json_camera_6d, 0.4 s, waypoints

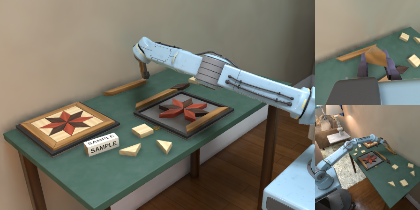R -83 -214 1507, -21 -3 98, 89 -43 17, 29. Base. Camera 659, -4 -90 -44
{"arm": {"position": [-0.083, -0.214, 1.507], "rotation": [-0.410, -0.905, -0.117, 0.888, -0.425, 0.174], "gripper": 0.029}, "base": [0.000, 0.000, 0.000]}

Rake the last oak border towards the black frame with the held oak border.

{"arm": {"position": [-0.138, -0.189, 1.494], "rotation": [-0.413, -0.864, -0.287, 0.826, -0.488, 0.283], "gripper": 0.021}, "base": [0.000, 0.000, 0.000]}
